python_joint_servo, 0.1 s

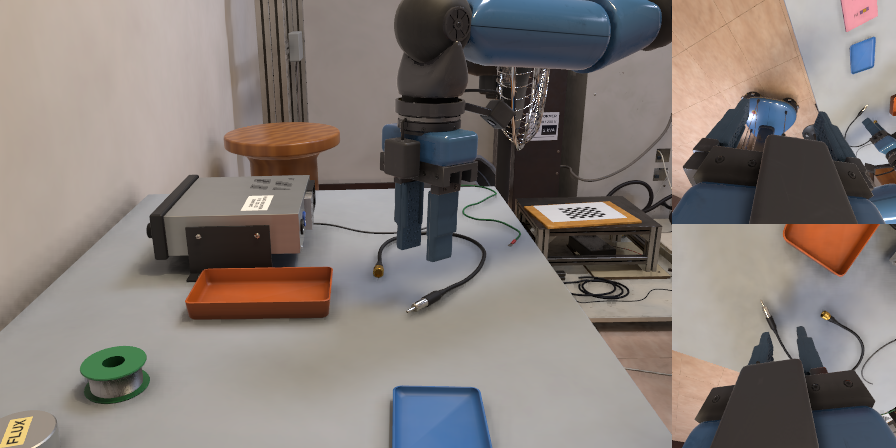R joints 24 19 77 0 -94 -6, 520 -412 62, 4 -1 -100, -31 -95 0, 36. L joints -26 52 58 0 -110 26, 635 -59 273, 0 0 -100, 0 -100 0, 94. Torso joints 755. Camera 1099 -97 311, -76 -56 -33, -59 81 -3
right.servo_j([0.423, 0.328, 1.350, 0.006, -1.635, -0.110])
right.gripper.move(0.036)
left.servo_j([-0.459, 0.904, 1.014, 0.000, -1.918, 0.459])
left.gripper.move(0.094)
torso.move(0.755)

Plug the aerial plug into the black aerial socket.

right.servo_j([0.408, 0.331, 1.339, 0.014, -1.620, -0.186])
right.gripper.move(0.043)
left.servo_j([-0.460, 0.904, 1.015, 0.000, -1.919, 0.459])
